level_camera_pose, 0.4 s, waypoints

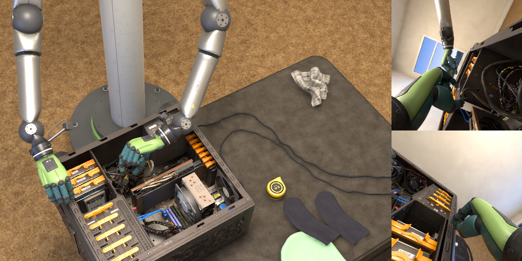R -290 1532 820, 25 90 -37, 47 -44 -76, 0, tips 11 46 120, 22 48 125, 3 54 126, -13 51 122, -27 53 110. L -121 1549 928, -35 72 -61, 86 51 11, 17, tips 15 -24 124, 15 -69 125, 6 -44 74, -10 -40 66, -21 -39 60. Camera 2211, 4 82 57, 100 -5 0
R427883455525590463547456424000t500500500i500500500m500500500r500500500l500500500 L470887482465572439586551511017t500500500i500500500m500500500r500500500l500500500

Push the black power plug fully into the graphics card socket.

Ri501499500m500497499 L470888482465572439586551511016t500499500i500501500m499500500r500500501
